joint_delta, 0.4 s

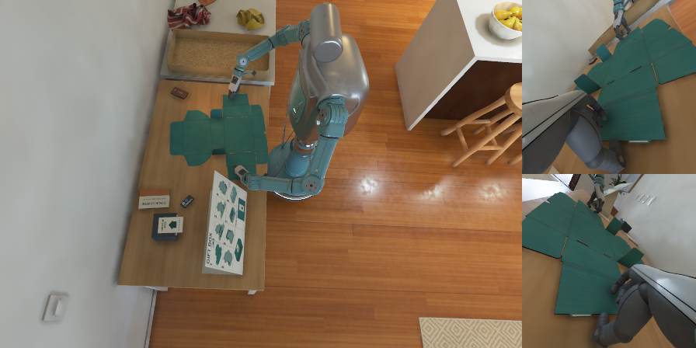R joints 16 47 -35 86 83 -41 -55, 424 -270 0, 6 8 -99, 57 81 10, 25, tips 15 19 107, 17 74 108, 6 44 74. L joints 20 47 -38 83 86 -42 -58, 433 266 1, 5 -9 -99, -54 83 -10, 25, tips 15 -19 107, 16 -74 107, 6 -44 74. Torso joints 373. Base. Camera 500 929 1544, -10 -40 -91, -99 12 6

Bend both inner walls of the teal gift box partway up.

R503527502570465488581499t502500500i500499500m500500500 L505527500567468490577499t502498500i500500500m500500500
